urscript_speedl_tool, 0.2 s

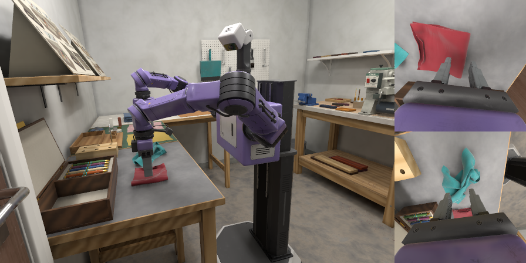R -252 214 992, 0 100 0, 95 0 30, 42. L -193 323 715, -1 100 4, 22 4 -98, 44. Base. Camera 376, -1 26 97, 100 5 0

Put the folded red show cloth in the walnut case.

speedl(in_tool([0.000, 0.000, 0.000, 0.00, 0.00, 0.00]), a=5) # right
rq_move(140) # right
speedl(in_tool([-0.003, 0.001, 0.077, 0.04, -0.01, 0.02]), a=5) # left
rq_move(137) # left
set_base([0.000, 0.000, 0.00])
